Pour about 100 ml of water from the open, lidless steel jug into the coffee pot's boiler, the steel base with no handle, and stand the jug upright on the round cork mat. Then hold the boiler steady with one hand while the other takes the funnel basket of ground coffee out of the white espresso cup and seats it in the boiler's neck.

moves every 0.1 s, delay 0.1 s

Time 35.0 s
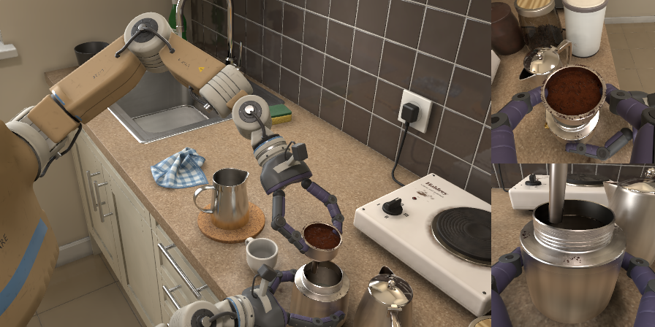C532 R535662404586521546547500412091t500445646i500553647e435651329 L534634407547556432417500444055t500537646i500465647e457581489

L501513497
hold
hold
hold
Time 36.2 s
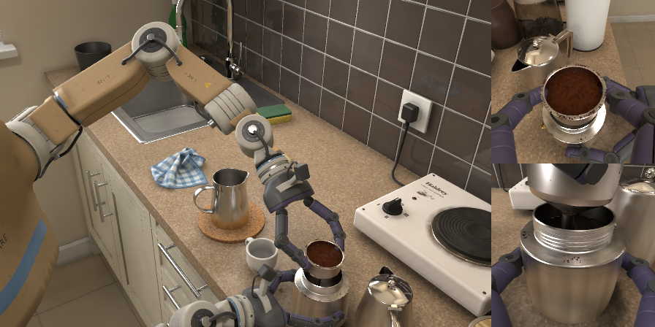C532 R535662404586521546547500412091t500445646i500553647e435651329 L535640406548556432418501444055t500537646i500465647e459583488

L500504499
L499504499500500499500
L499504499
L499504500
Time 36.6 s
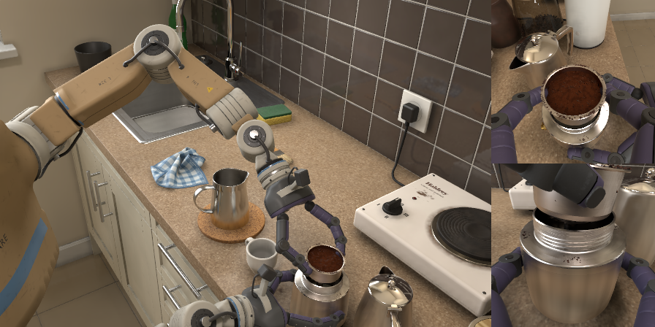C532 R535662404586521546547500412091t500445646i500553647e435651329 L535643406548556432417502444055t500537646i500465647e460584488

L498504499
L498504499
L498504499
L498503500
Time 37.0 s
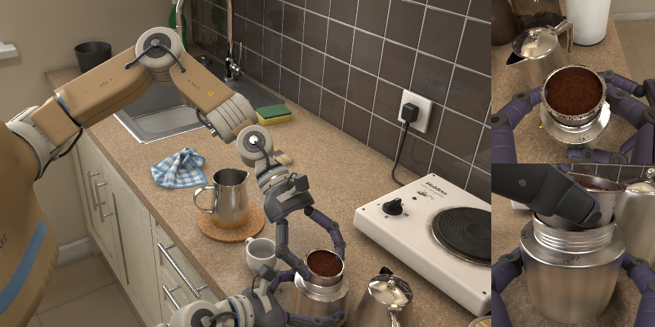C532 R535662404586521546547500412091t500445646i500553647e435651329 L535645406548555432417502444055t500537646i500465647e460585488

L498504500
L499504500
L499504500
L498498499
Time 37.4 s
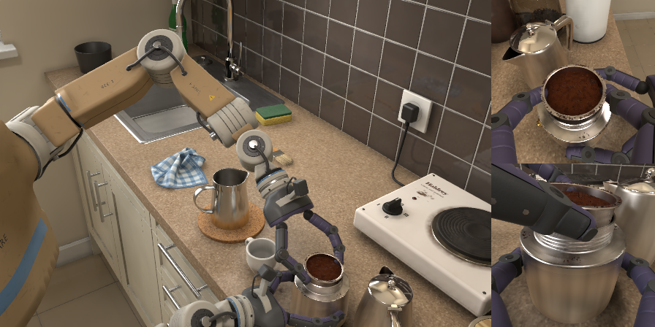C532 R535662404586521546547500412091t500445646i500553647e435651329 L535647406548555432417503444055t500537646i500465647e461586488

hold
L499498499
hold
hold
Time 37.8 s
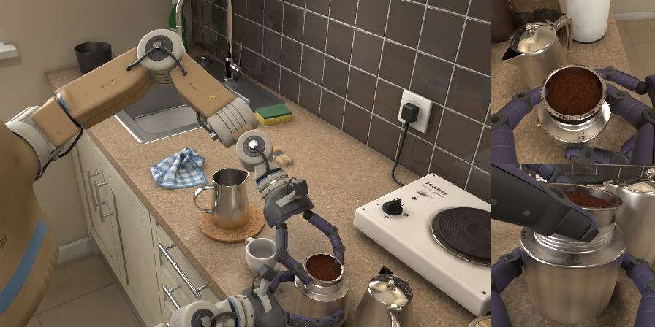C532 R535662404586521546547500412091t500445646i500553647e435651329 L535647406548555432417502444055t500537646i500465647e461586488

hold
hold
hold
hold
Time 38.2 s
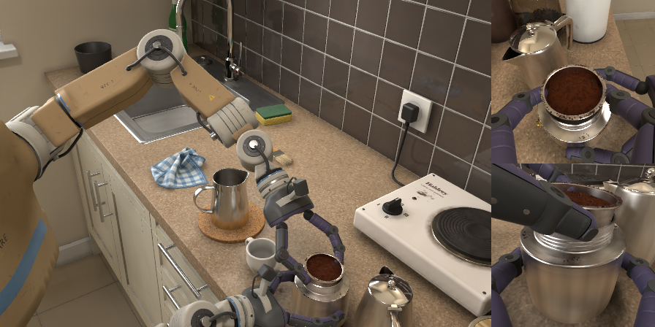C532 R535662404586521546547500412091t500445646i500553647e435651329 L535647406548555432417502444055t500537646i500465647e461586488

hold
L499499500t500492499i500513498
Lt500499500i500502500
Lt500507500i500493500
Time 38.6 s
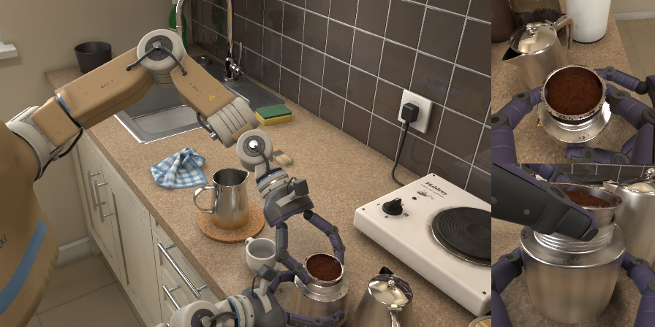C532 R535662404586521546547500412091t500445646i500553647e435651329 L535647406548555432417502444055t500537646i500465647e461586488

Lt500508500i500490500
Lt500508500i500490500
L498498499t500505500
Lt500501500i500498500
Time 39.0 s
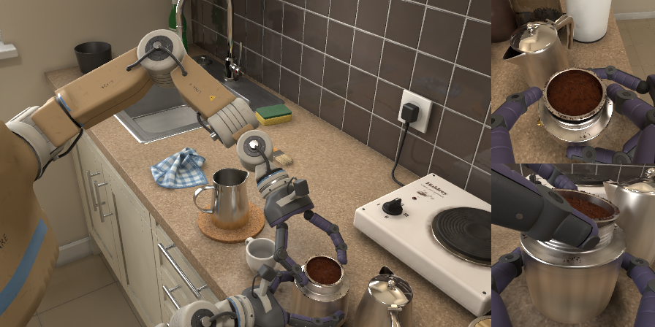C532 R535662404586521546547500412091t500445646i500553647e435651329 L535647406548555432417502444072t500545646i500457647e461586488

Lt500501500i500499500
L497494502
L494489505t500501500i500498500
L493487507t500501500
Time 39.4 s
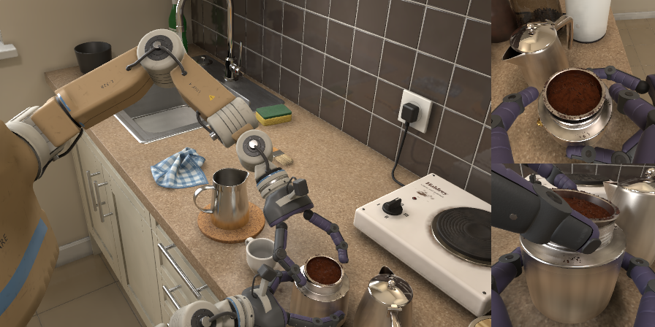C532 R535662404586521546547500412091t500445646i500553647e435651329 L535647406548555432417503444076t500547646i500454647e460586488

L494489506
L496492503
hold
hold
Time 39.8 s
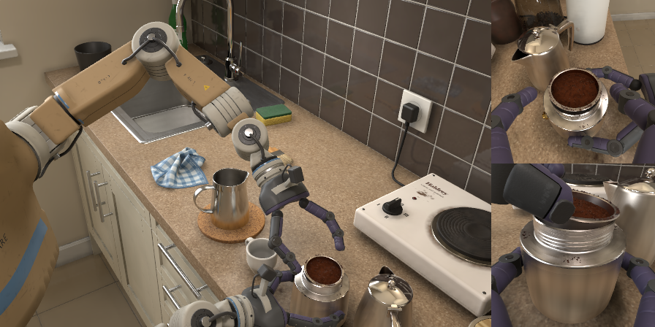C532 R535662404586521546547500412091t500445646i500553647e435651329 L533643409548555432417503444079t500548646i500453647e458583491

L503497508
L508495516
L513495520
L514497518
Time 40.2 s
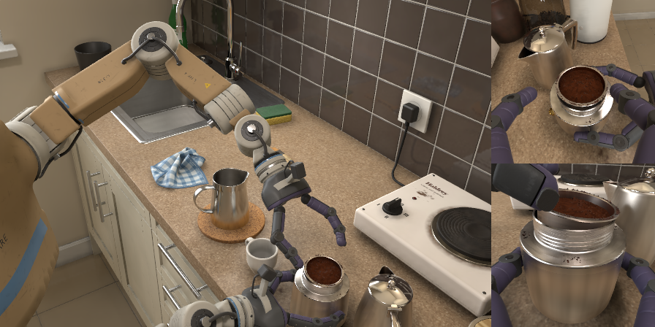C532 R535662404586521546547500412091t500445646i500553647e435651329 L535642413548555432417503444079t500548646i500453647e457584493

L512499514
L509499510
L504498505
hold
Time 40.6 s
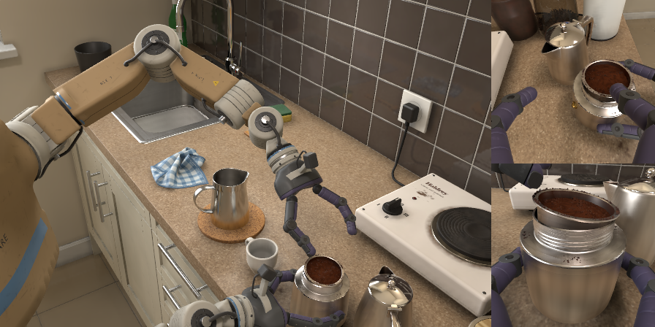C532 R535662404586521546547500412091t500445646i500553647e435651329 L541642419548555432417502444079t500548646i500453647e458585493

hold
L499499499
L499501499
L498503499
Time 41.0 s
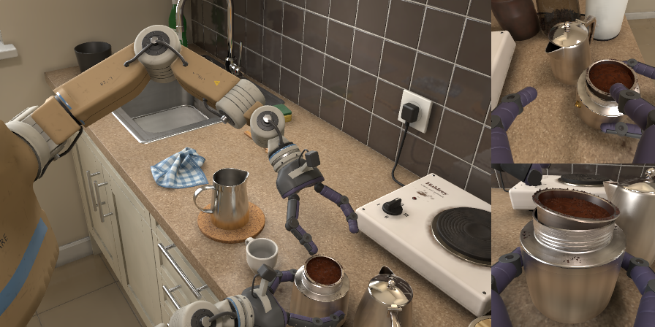C532 R535662404586521546547500412091t500445646i500553647e435651329 L541642420548555432417503444079t500548646i500453647e458586493

L498503499
L498502499
L498502499
L498503499
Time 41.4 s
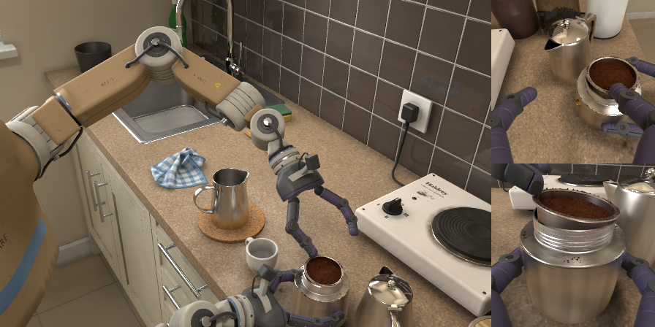C532 R535662404586521546547500412091t500445646i500553647e435651329 L541643420548555432417503444079t500548646i500453647e458586493

L499498499500500500500
L499498500501500500500
hold
hold
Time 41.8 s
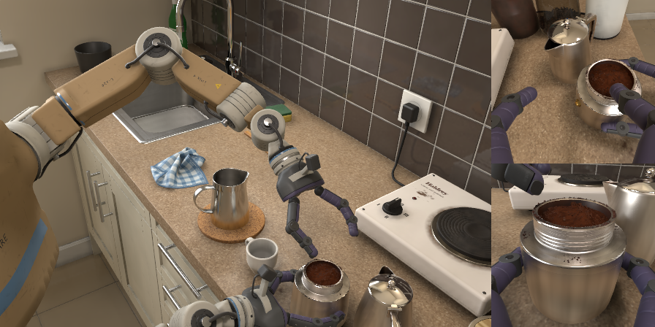C532 R535662404586521546547500412091t500445646i500553647e435651329 L541643419548555432417502444079t500548646i500453647e459586493

hold
hold
hold
Rt500511501i500485500 L497497500
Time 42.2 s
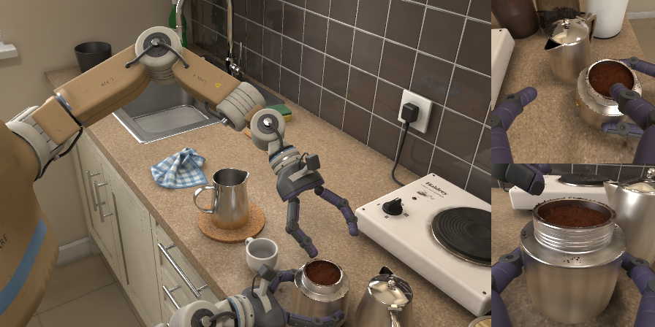C532 R535662404586521546547500412091t500445646i500553647e435651329 L541643420548555432417503444079t500548646i500453647e458586493

Rt500505500i500493500 L494489505
Rt500499500i500501500 L491481510
Rt500498500i500502500 L489476513
Rt500496500i500504500 L488475514
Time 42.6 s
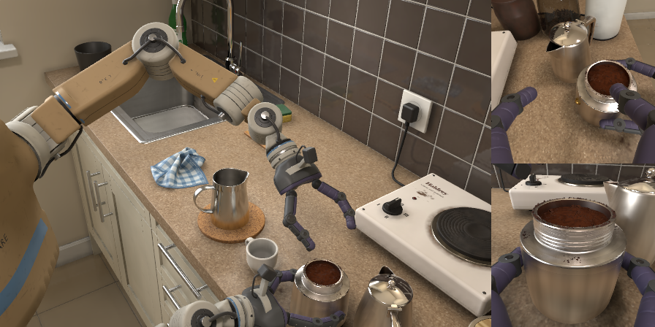C532 R535662404586521546547500412093t500444646i500554647e435651329 L540640422548555432417503444079t500548646i500453647e456584496

Rt500492500i500509500 L488475513
L489476513
Rt500496500i500505500 L490479511
R497498498 L492483509
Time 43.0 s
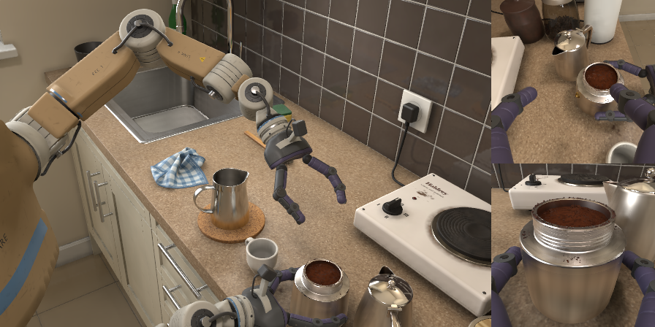C532 R535662404586521546547500412108t500437646i500561647e435651329 L535630428548555432417503444079t500548646i500453647e450579501

R488494493 L495489505
R478489487i500501500
R471483482
R467478480
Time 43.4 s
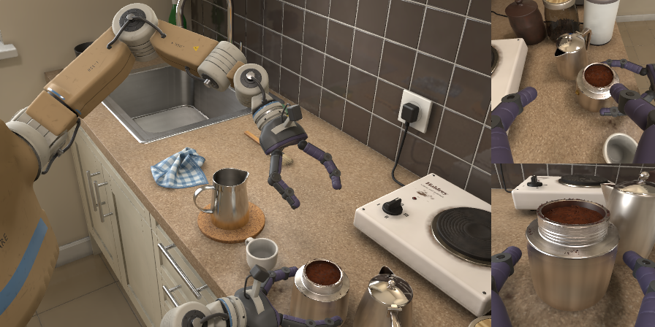C532 R529659400586521546547500412111t500436646i500563647e432655321 L534626431548555432417503444079t500548646i500453647e447578503

R468472482e495502473
R471469485e498497478
R477470487e500495485
R483476490
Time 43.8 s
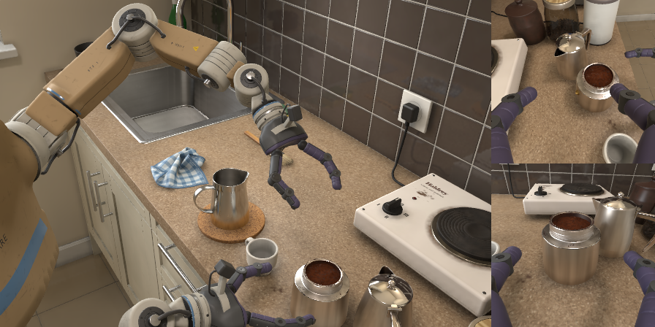C532 R516648394586521546547500412111t500436646i500564647e431655311 L534626431548555432417503444079t500548646i500453647e447578503

R490485494
hold
hold
hold
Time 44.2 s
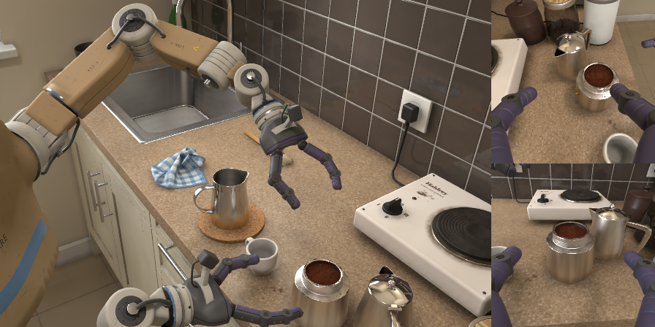C532 R513644392586521546547500412111t500436646i500564647e431655310 L534626431548555432417503444079t500548646i500453647e447578503

hold
L498498499
hold
hold
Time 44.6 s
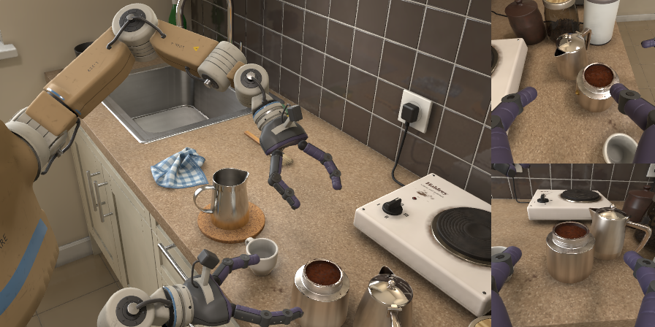C532 R513644392586521546547500412111t500436646i500564647e431655310 L534626431548555432417503444079t500548646i500453647e447578503

hold
hold
hold
hold
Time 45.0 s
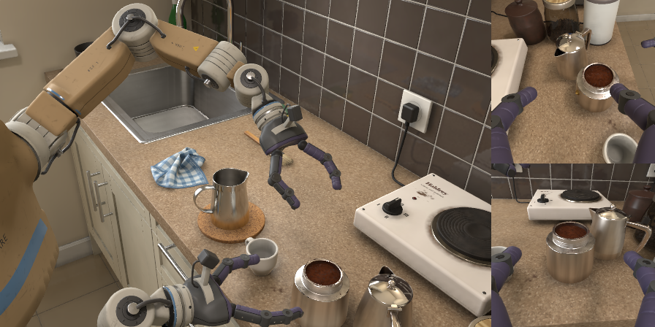C532 R513644392586521546547500412111t500436646i500564647e431655310 L534626431548555432417503444079t500548646i500453647e447578503

hold
hold
hold
hold
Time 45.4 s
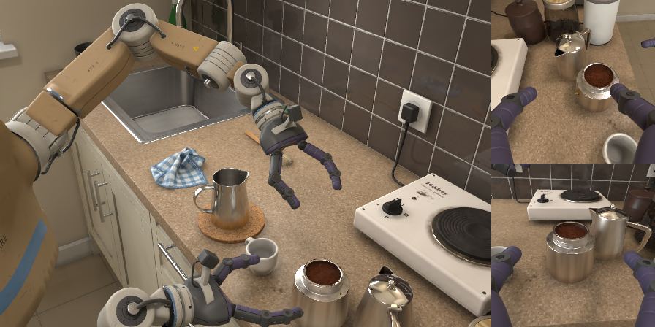C532 R513644392586521546547500412111t500436646i500564647e431655310 L534626431548555432417503444079t500548646i500453647e447578503

done
